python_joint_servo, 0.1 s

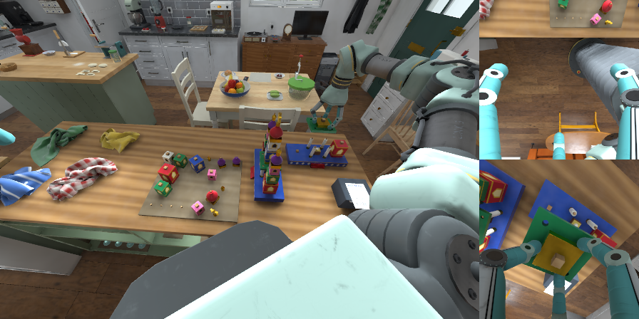R joints 115 71 -121 68 -113 105 -101, 452 -610 256, -2 0 -100, -46 -89 1, 57, tips 0 -35 147, 33 18 150, -32 19 151. L joints 136 49 -94 104 -109 144 -86, 371 258 532, 0 0 -100, 0 -100 0, 142, tips 0 82 147, 71 -41 147, -71 -41 147. Torso joints 498. Base. Head -26 49. Camera 95 -36 669, 58 -28 -76, -44 -90 0
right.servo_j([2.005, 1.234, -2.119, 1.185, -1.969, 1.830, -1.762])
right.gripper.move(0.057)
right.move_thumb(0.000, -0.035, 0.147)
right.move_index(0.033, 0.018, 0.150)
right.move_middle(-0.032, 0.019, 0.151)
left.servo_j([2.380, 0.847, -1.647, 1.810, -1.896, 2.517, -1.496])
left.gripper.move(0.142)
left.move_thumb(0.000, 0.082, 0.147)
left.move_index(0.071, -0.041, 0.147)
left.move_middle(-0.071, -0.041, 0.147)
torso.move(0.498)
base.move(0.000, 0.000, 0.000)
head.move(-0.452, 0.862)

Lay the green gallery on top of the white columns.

right.servo_j([1.853, 1.235, -2.088, 1.065, -1.883, 1.684, -1.796])
right.gripper.move(0.042)
right.move_thumb(0.000, -0.030, 0.145)
right.move_index(0.020, 0.012, 0.147)
right.move_middle(-0.019, 0.013, 0.148)
left.servo_j([2.380, 0.848, -1.648, 1.809, -1.897, 2.517, -1.497])
head.move(-0.450, 0.862)
